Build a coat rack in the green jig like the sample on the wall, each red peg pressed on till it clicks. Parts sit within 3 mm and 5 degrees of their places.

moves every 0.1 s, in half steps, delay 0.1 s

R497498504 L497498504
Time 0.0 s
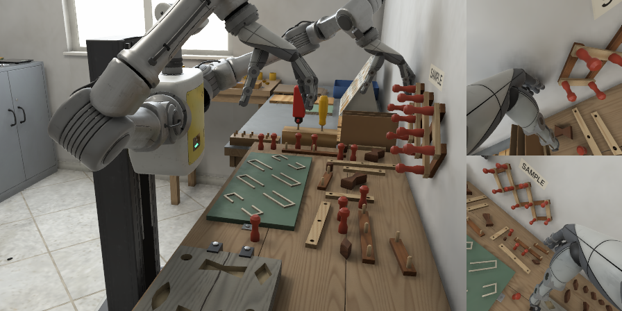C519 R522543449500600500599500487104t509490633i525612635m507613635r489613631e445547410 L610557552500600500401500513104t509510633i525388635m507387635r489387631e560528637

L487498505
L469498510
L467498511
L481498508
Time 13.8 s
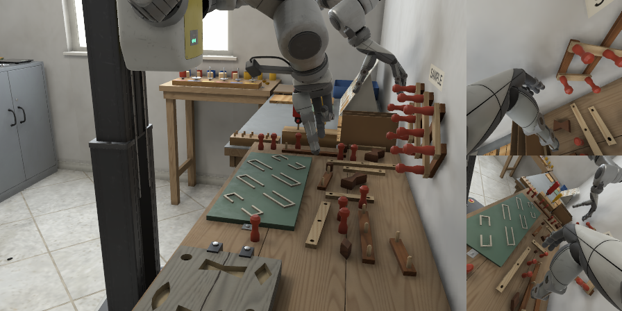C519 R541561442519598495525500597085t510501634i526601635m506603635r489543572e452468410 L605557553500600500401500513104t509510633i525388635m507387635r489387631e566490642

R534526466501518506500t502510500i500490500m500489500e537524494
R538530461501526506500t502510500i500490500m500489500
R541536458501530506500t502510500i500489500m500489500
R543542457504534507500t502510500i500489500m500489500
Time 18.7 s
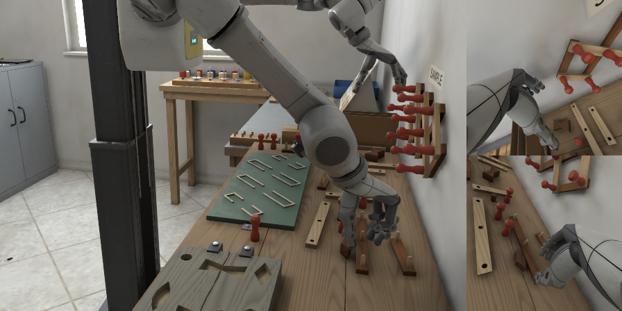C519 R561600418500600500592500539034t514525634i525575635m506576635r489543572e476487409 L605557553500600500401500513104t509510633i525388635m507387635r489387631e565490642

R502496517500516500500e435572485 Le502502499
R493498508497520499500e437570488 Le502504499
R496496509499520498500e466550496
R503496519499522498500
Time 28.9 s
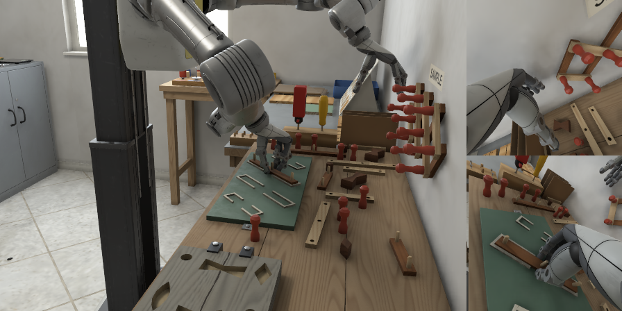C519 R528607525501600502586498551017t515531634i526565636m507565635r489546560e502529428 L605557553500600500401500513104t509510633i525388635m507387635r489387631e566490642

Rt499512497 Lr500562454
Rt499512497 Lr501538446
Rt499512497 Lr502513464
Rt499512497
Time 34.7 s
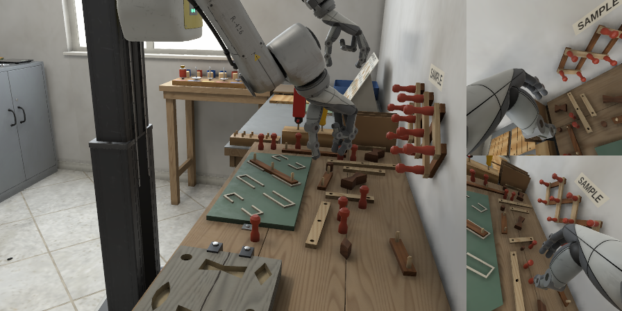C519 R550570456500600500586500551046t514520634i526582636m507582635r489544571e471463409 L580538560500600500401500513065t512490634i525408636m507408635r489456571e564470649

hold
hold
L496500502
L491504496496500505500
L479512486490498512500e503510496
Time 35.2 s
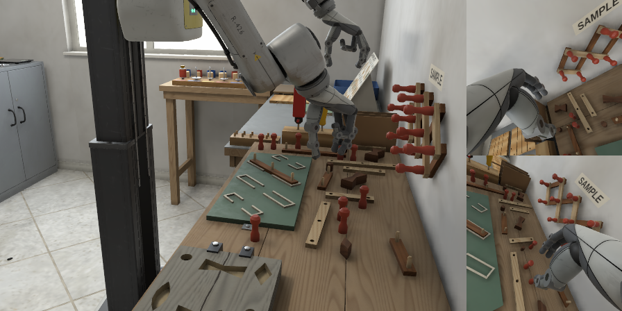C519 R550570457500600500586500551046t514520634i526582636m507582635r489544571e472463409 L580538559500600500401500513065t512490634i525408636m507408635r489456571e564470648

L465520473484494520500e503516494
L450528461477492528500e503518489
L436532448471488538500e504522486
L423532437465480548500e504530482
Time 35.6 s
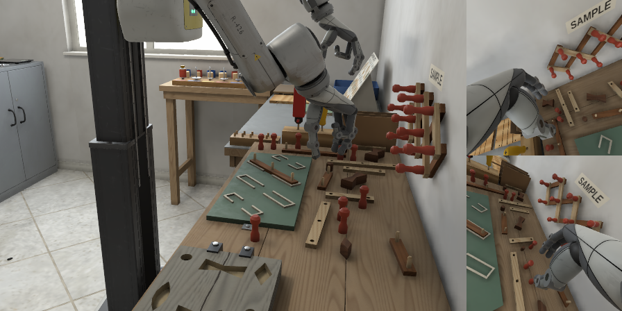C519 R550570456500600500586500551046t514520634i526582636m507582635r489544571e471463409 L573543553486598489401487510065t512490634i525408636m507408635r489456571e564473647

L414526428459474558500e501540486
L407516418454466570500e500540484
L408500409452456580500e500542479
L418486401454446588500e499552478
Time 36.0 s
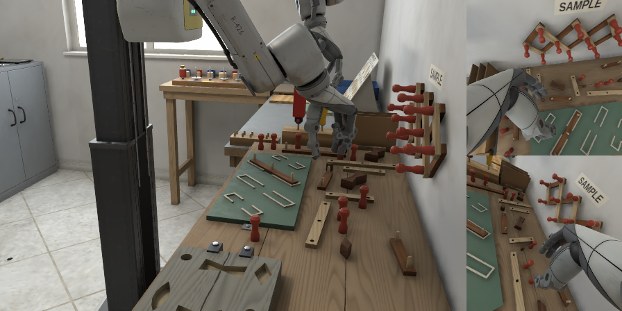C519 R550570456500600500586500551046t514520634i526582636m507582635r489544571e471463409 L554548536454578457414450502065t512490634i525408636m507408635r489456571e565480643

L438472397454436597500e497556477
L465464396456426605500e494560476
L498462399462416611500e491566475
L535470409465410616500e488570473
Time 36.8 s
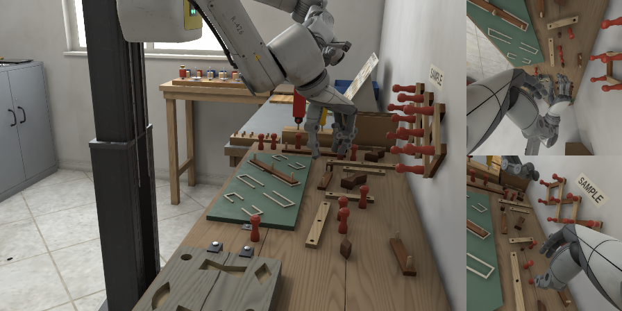C519 R550570456500600500586500551046t514520634i526582636m507582635r489544571e471463409 L557536493520482404546415526065t512490634i525409636m507408635r489456571e562503631

L587522497461400634500e472570474
L567528512458404634500e471566475
L546540523458406629500e472558474
L527552533458408620500e472554474
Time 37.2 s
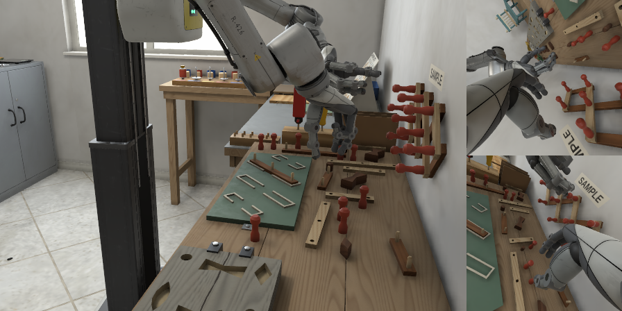C519 R550570456500600500586500551046t514520634i526582636m507582635r489544571e471463409 L579542493583517446556489582065t512490634i525409636m507408635r489456571e558515625

L509566538462412611500e472548474
L492572540466414602500e471546475
L477572542473418589500e472542474
L466568543481422578500e476536476
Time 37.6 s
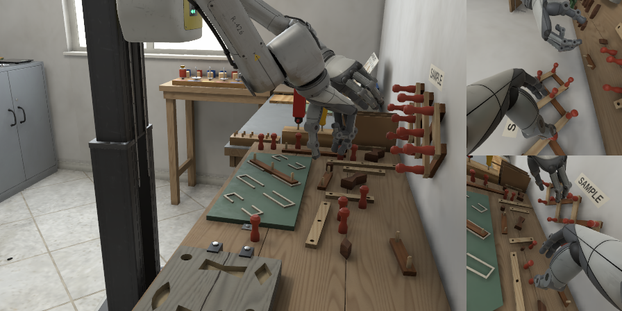C519 R550570456500600500586500551046t514520634i526582636m507582635r489544571e472463409 L582558502565575484482535592065t512490634i525409636m507408635r489456571e552525621

L458562540486430567500e477530478
L456554537490436558500e480524479
L456544532495444546500e482520480
L460536531499454537500e486516482
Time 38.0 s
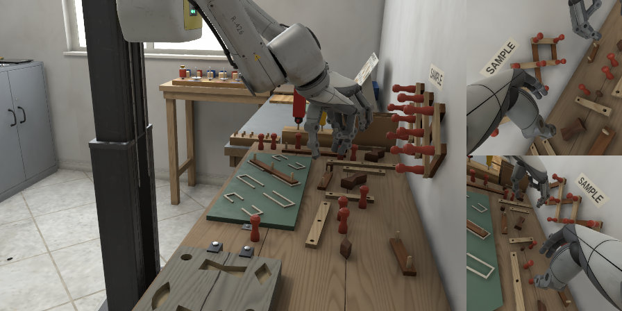C519 R550570456500600500586500551046t514520634i526582636m507582635r489544571e472463409 L572573510524597497425520563065t512490634i525409636m507408635r489456571e547532617

L466526525502464529500e488512486
L474516519501474520500e492508489
L482508512501484511500e495504491
L490504507501492506500e499502494
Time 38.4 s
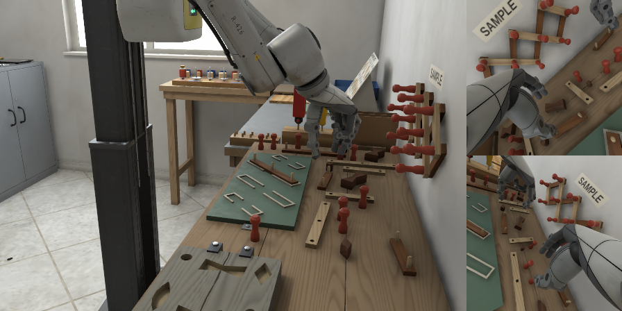C519 R550570456500600500586500551046t514520634i526582636m507582635r489544571e472463409 L565580515502600500408502539065t512490634i525409636m507408635r489456571e544536615

hold
hold
Lt500499500
L496506502t501496500i500503500m500504500
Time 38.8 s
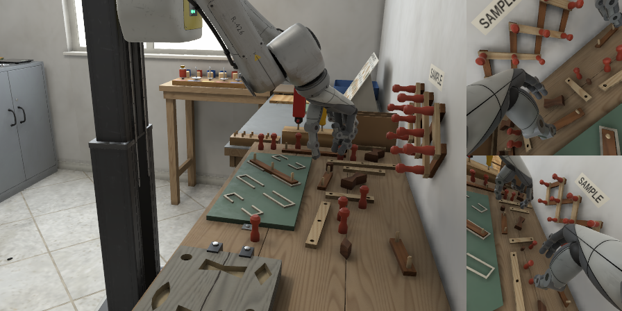C519 R550570456500600500586500551046t514520634i526582636m507582635r489544571e472463409 L563581516499600500407499536065t512490634i525409636m507408635r489456571e544536614

L496514502t501493500i500507500m500507500
L499528503t502490500i500510500m500510500
L499540503t502489500i500511500m500511500
L497548504t502490500i500511500m500511500
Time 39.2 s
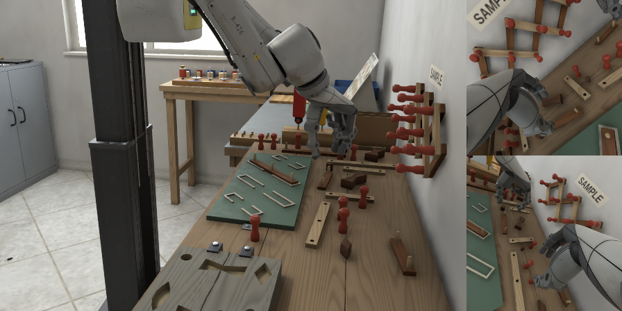C519 R550570456500600500586500551046t514520634i526582636m507582635r489544571e472463409 L563585516500600500407499536049t513481634i525417636m507417635r489456571e543537614

L499550503t501493500i500505500m500505500e487512498
L498548501t500498500i500504500m500504500e489510497
L498540501t500498500e489510497
L497532504t500493499i500506499m500506499r500500499e490510498
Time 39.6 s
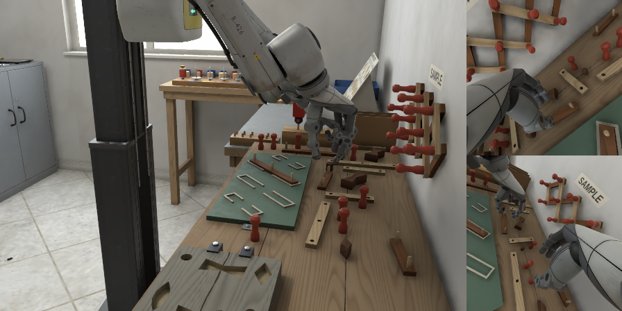C519 R550570456500600500586500551046t514520634i526582636m507582635r489544571e472463409 L563596516499600500407499536033t515474634i525425636m507425635r489456571e540540614

L497522504t500501500i500501500m500501500r500501500
L497512504t500501500
Lr500500501
hold
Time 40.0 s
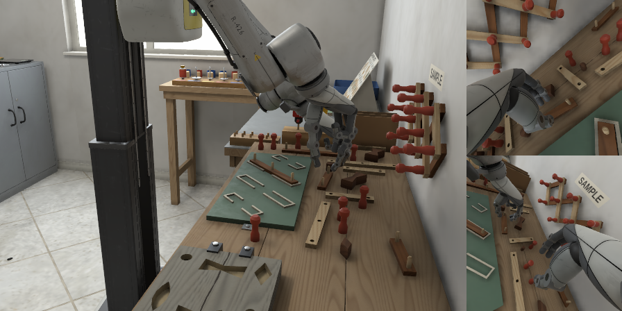C519 R550570456500600500586500551046t514520634i526582636m507582635r489544571e472463409 L563600516500600500407499536030t515473634i525427636m507427635r489457571e538542614

hold
L498516501
L498534501
L498540501499500498500
L498534501
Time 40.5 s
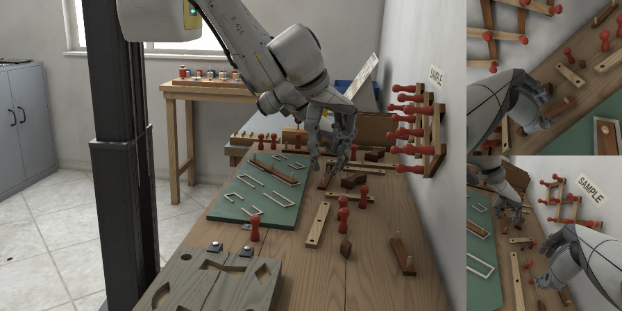C519 R550570456500600500586500551046t514520634i526582636m507582635r489544571e472463409 L563604516499600500407499536030t515473634i525427636m507427635r489457572e537544614

L499524503
L499514503e500500496
hold
L499502503
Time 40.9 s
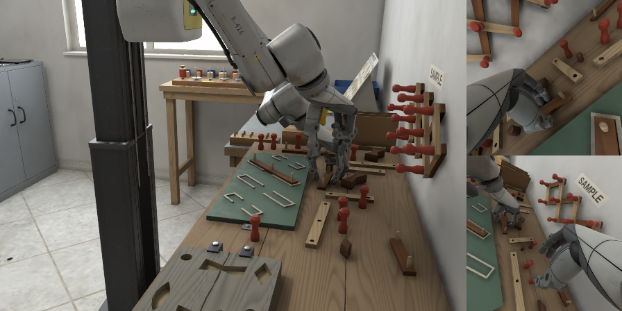C519 R550570456500600500586500551046t514520634i526582636m507582635r489544571e472463409 L563610515500600500407500536030t515473634i525427635m507427635r489457572e535545613

hold
Lt500499501
Li500501500m500502500
Lt501495500i500505500m500505500
Lt501492500i500509500m500508500
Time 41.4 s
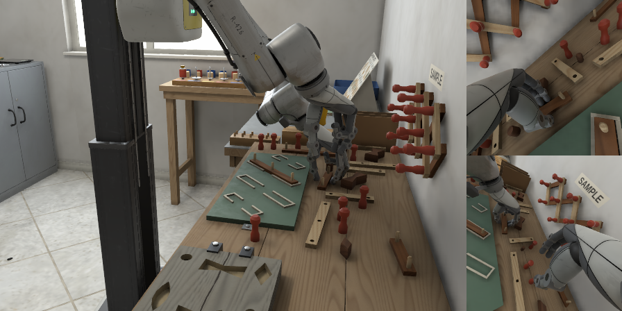C519 R550570457500600500586500551046t514520634i526582636m507582635r489544571e472463409 L563610515500600500407500536029t515473635i525428635m507428635r489457572e535545613

Lt502489500i500510500m500510500
Lt502489500i500505500m500505500
Lt501495499m500501500
Lt501491497i500503498m499502498r500500499
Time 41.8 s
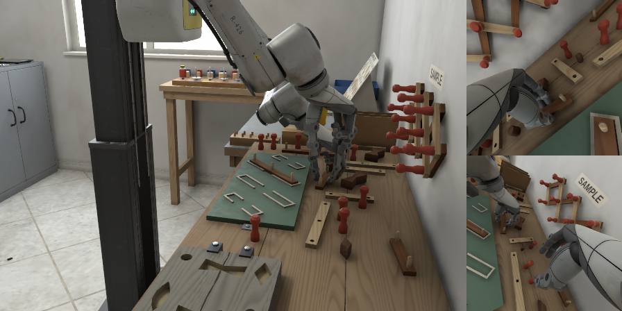C519 R550570457500600500586500551046t514520634i526582636m507582635r489544571e472464409 L563610515500600500407500536019t515470636i526435636m507435636r489457572e535545613

Lt501487496i499505498m499505497r500500497
L499502503t502484495i499506498
L499494503t502485496r500500497
L497484504t501485496m500505498r500500497
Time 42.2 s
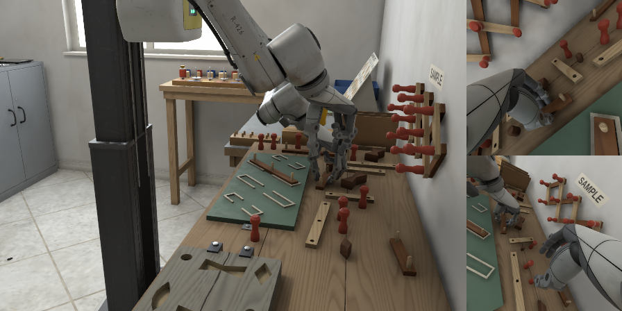C519 R550571456500600500586500551046t514520634i526582636m507582635r489544571e472464409 L563610515500600500407500536018t515469635i526435636m507435635r489456569e535545613

L495474507t501486497i499507498m500506498r500500497
L491470514500498500500t501487497r500500497
L480468531500486500500t501487497r500499497
L469470544500472500500t501487496r500499497e484516517
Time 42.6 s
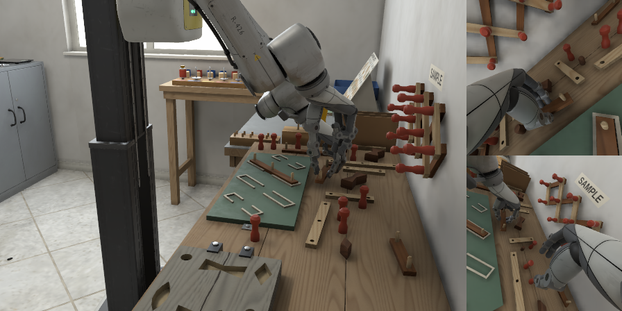C519 R550570456500600500586500551046t514520634i526582636m507582635r489544571e472463409 L562605517500600500406500534018t515468635i526435636m507434635r489456565e536544615

L463478554500456500500t501486496r500499497e470528512
L460486557500446500500t501486496r500499497e455536501
L459492556502442499500t501487497e447540494
L459496556503442501500t501487497r500499499e444540489
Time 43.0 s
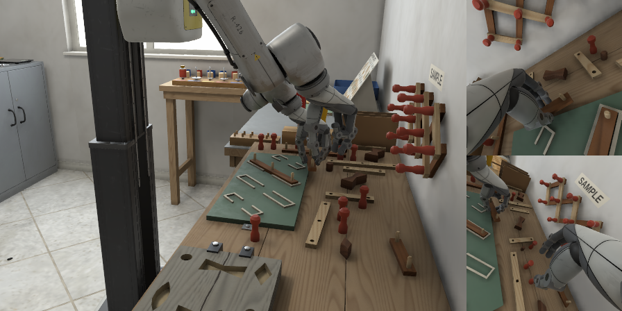C519 R550570457500600500586500551046t514520634i526582636m507582635r489544571e472463409 L555600528500600499400500502018t515468635i526435636m507434635r489455561e530550619

L459500556503442501500t501487497r500499499e442538490
L460500557503444501500t501486496e438536490
L464502551502452499500t501486496e417544490
L465506546500462500500t501486496e361562477
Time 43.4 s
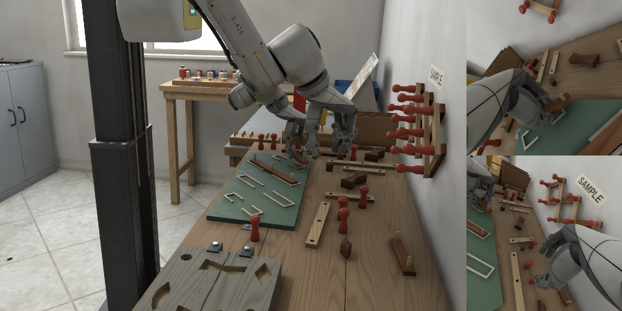C519 R550570456500600501586500551046t514520634i526582636m507582635r489544571e472463409 L547600539500600499406499466018t515468635i526435636m507434635r489454560e517558618

L472512537502476499500t501487496e375548483
L479514529t501487496e435520496
L490510515t501487497
Lt501487497
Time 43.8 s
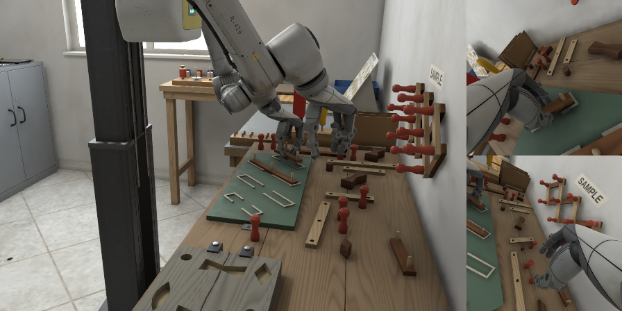C519 R549570456500600500586499551046t514520634i526582636m507582635r489544571e472463409 L541602546500600500414500449018t515468634i526435636m507434635r489454560e495567616

Lt501487497
Lt501487497
L498498501500498500500t501487497
L500504500501496497500t501487496
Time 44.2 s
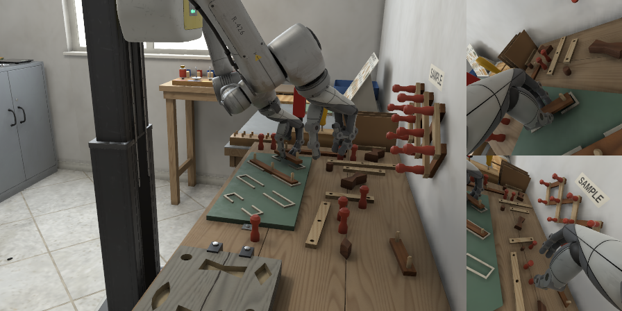C519 R550571457500600500586500551046t514520634i526582636m507582635r489544571e472464409 L542603547500600500414500449018t515468635i526435636m507435635r489454560e495568617

L504508500502494495500t501486496
L503510501t501487496
L501510502t500487497
L498508501t500487497
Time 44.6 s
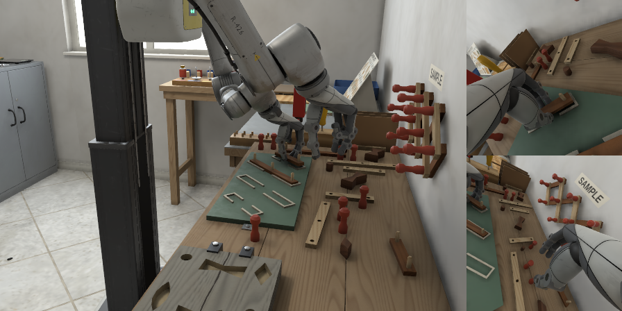C519 R550570456500600500586500551046t514520634i526582636m507582635r489544571e472463409 L543605546502600501416503447017t515468634i526435636m507434635r489454560e494568615

L498506501t500487497
L496504502t500487497
L495504503t500487497
L493504504t500487497
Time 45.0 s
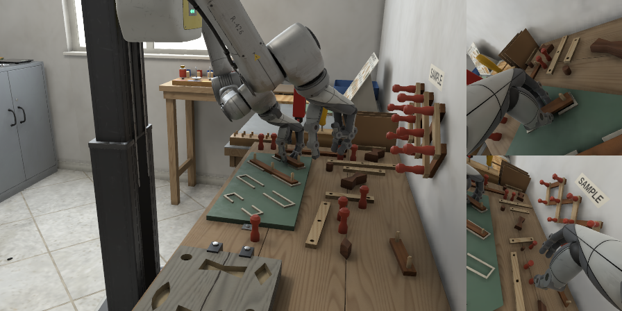C519 R550570457500600500586500551046t514520634i526582636m507582635r489544571e472463409 L543606546503600501416503446017t515468635i526435636m507435635r489454560e494568615

L493506504t500487497
L495502503t500486496
L495500503t500487496i498507497
L498500501t500487496
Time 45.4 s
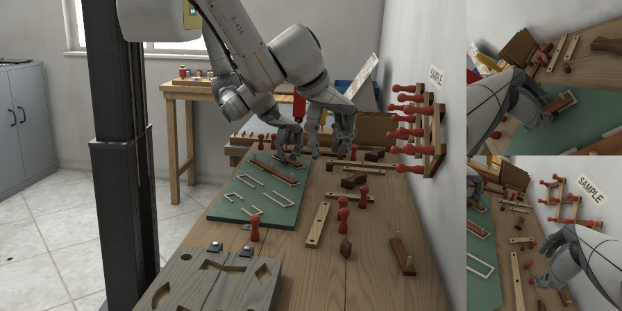C519 R550570456500600500586500551046t514520634i526582636m507582635r489544571e472464409 L542607546503600501416502447017t515468635i526435636m507434636r489454560e493568616

L501500502t500487497i498508497m500507497
L501500502t500487497i499508498
Lt500487497
Lt500486497m499506498
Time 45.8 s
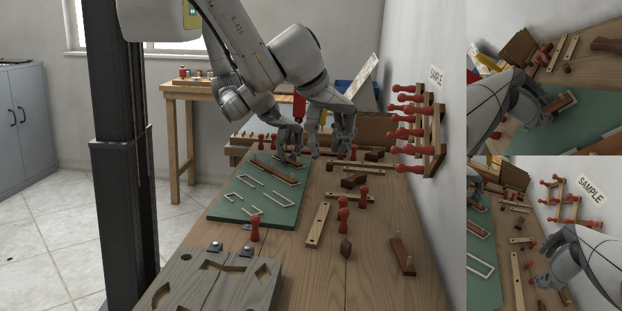C519 R550570457500600500586500551046t514520634i526582636m507582635r489544571e472463409 L542607546502600501415502447018t515469635i525435635m507435635r489454560e494568616

Lt500486497
Lt500490497i499505498m499504498
Lt500497499i500502499m500502499
L498504501t500501500i500499500m501500500
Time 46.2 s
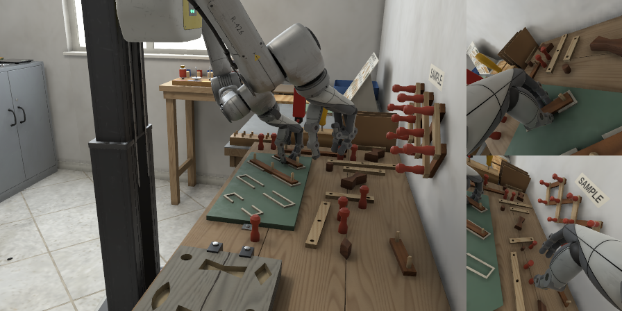C519 R550570456500600500586500551046t514520634i526582636m507582635r489544571e472464409 L542607546502600501415502447018t515469635i525435636m507435635r489454560e494568616

Lm501499500
Lt500501500i500499500
Lt500502500m500499500
L498500501t499504500i500498500m500497500
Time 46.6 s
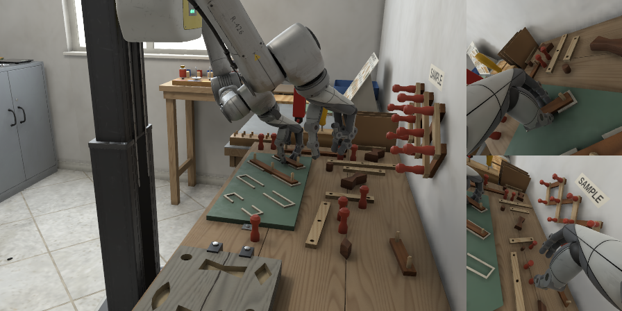C519 R550570457500600500586500551046t514520634i526582636m507582635r489544571e472464409 L542607546502600501415502447020t515469634i526433636m508433636r489454560e494568616

L499490503t499508500i499491499m500492499r500501503
L499474503500502500500t498512499i499488499m499490499r500502506
L501454502500514500500t498510500i500488500m499489500r500502508e523494508
L503440501500528500500t499509500i500490501m499490501r500502507e539490522
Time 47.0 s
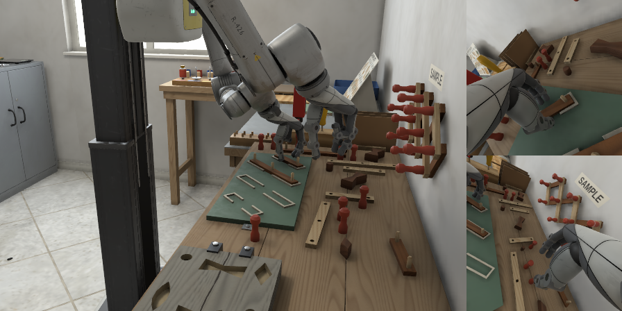C519 R550571456500600500586500551046t514520634i526582636m507582635r489544571e472464409 L542604546502600501415502447035t514476634i525426635m508426635r489455563e494568616

L509438500500542500500t499508500i500490500m500490500r500501505e550484534
L515440499500552500500t499509500i500490500m500489500e559480543
L523446497500558500500t499506500e564474548
L529454496500558500500t500502500m500496500r500500501e567468548
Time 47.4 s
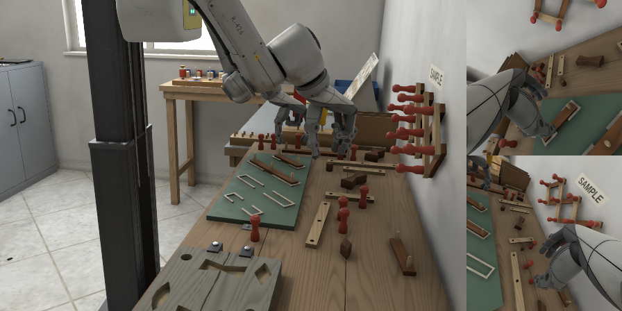C519 R550570457500600500586500551046t514520634i526582636m507582635r489544571e472463409 L545591546502600500402502479062t512489634i525411635m507411635r489457571e504565623

L536464495498556501500e568462550
L540474494498556501500
L542480494498556501500
L544486493498556501500
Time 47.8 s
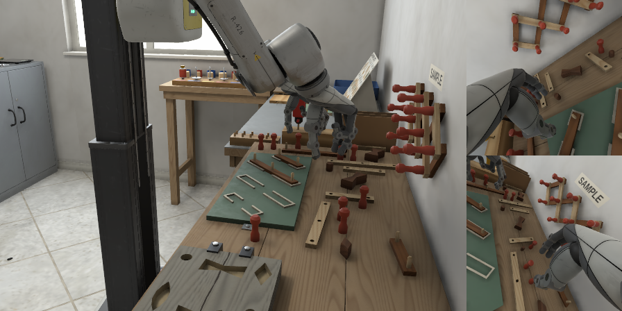C519 R550570456500600500586500551046t514520634i526582636m507582635r489544571e472463409 L552584544502600500401502516065t512490634i525409636m507408635r489457571e517557634

L544492493498558501500
L544496493498558501500e563438546
L544500493498556501500
L546502493498556501500
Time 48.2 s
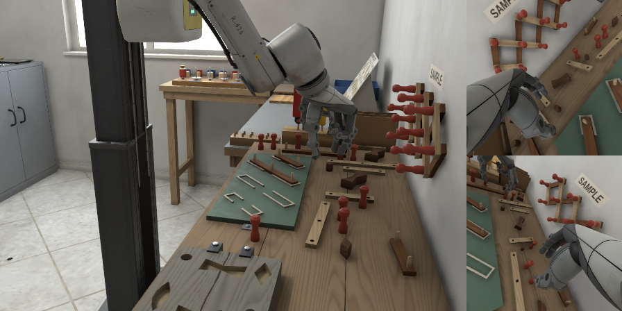C519 R550570456500600500586500551046t514520634i526582636m507582635r489544571e472463409 L561583542501600500417501556065t512490634i525409636m507408635r489457571e530546644

L546506493498556501500
L546506493498556501500
L544508493498556501500
L545510492498558501500
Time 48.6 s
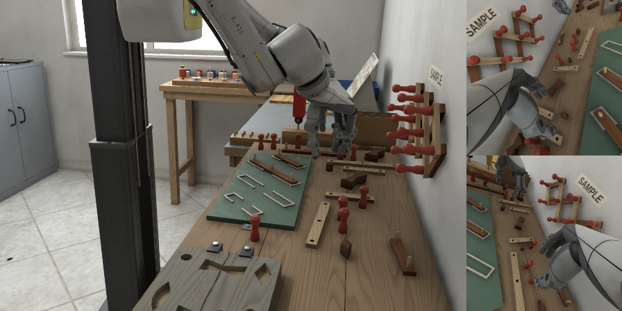C519 R550570456500600500586500551046t514520634i526582636m507582635r489544571e472463409 L572584540500600500452500588065t512490634i525409636m507408635r489457571e542532649

L548514492501558502500
L548520492501556502500
L548528492498554501500
L546534493498554501500
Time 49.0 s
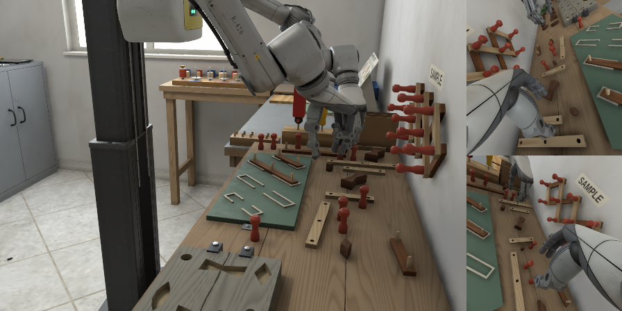C519 R550570456500600500586500551046t514520634i526582636m507582635r489544571e471463409 L582588538500600501493499600065t512490634i525409636m507408635r489457571e555514644

L536538495500550500500
L522542495500542500500
L508538498500526500500
L501528502500512500500
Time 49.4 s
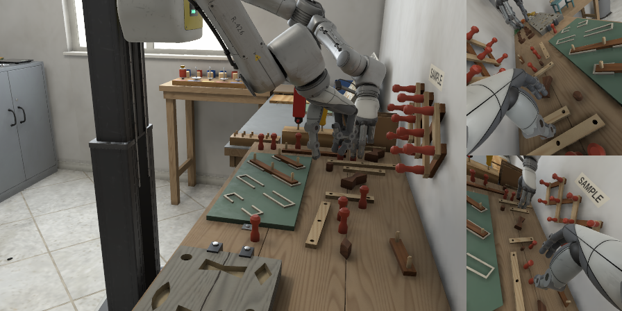C519 R550571456500600500586500551046t514520634i526582636m507582635r489544571e471463409 L589597536499600500526500597065t512490634i525409636m507408635r489457571e561508630

L497514504
hold
hold
L498498501
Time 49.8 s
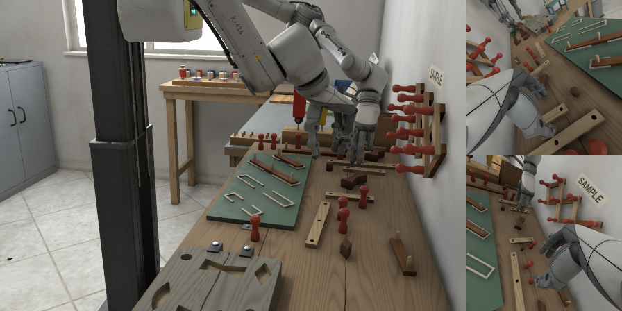C519 R550570457500600500586500551046t514520634i526582636m507582635r489544571e471463409 L589600536500600500529500596065t512490634i525409636m507408635r489457571e560511627

L498500501t500498500i500501500m500502500
L499516503t501494500i500505500m500505500
L499534503499500498500t501491500i500508500m500509500
L499540503t502490500i500510500m500510500
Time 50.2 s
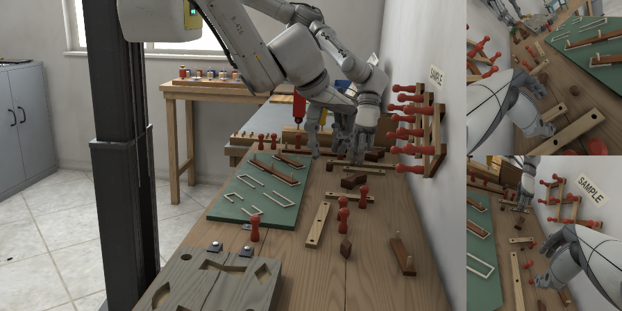C519 R550570456500600500586500551046t514520634i526582636m507582635r489544571e471463409 L589603536500600500529500596058t513486634i525412636m507412635r489457571e559512627

L499534503t502490500i500511500m500511500
L496524502t502490500i500511500m500511500
L496512502t501491500i500511500m500511500
L497504504t501491500i500511500m500511500
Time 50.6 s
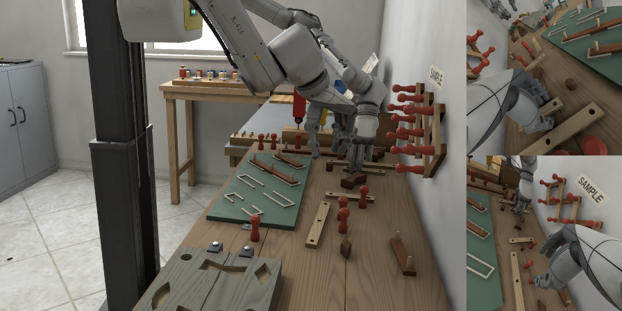C519 R550570456500600500586500551046t514520634i526582636m507582635r489544571e471463409 L589610536500600500529500596032t515474634i525425636m507426636r489457571e557518624

Lt502490500i500512500m500511500
L498504505t502490500i500507499m500506499
Lt500502500i500505499m500500499
Lt500496498m500504498
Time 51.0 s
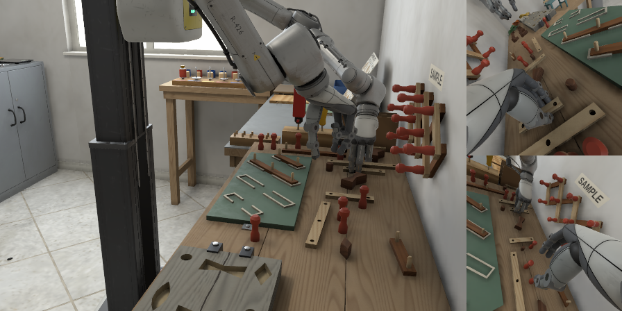C519 R550570456500600500586500551046t514520634i526582636m507582635r489544571e471463409 L589610536500600500529500596018t516467635i526433636m507433636r489457571e557518624

Lt501493497i499507498m499507497r500500497
Lt501487496i498508497m499508497
L498502505t501488497m500506498r500500497
L498494505t501488497i499507498m500506498r500500497
